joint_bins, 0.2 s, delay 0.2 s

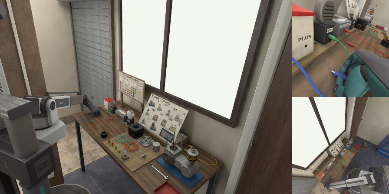R joints -21 69 275 136 82 -34, 763 118 757, 37 -13 -92, -27 -96 3, 0, tips 18 35 104, 19 59 104, 7 33 76, -8 29 69, -17 30 60. Torso joints 706. Base. Camera -615 -978 1729, 84 35 -40, 40 -92 4

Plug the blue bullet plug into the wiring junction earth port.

128 132 124 128 131 125 0 128 128 128 128 128 128 128 128 128 128 128 128 128 128 128 128 128 128 128
